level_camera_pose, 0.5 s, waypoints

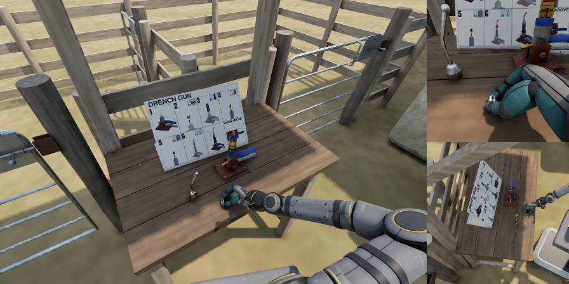R 38 697 427, -71 70 -9, -12 0 99, 2, tips 12 27 104, 14 48 106, 6 37 60. Base. Camera 710, 0 68 73, 100 0 0
R509674357429570491488500599002t500500500i500500500m500500500 B500500500

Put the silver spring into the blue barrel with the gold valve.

R511663360429570492488500599000t500504499i501496499m500500499 B500499500
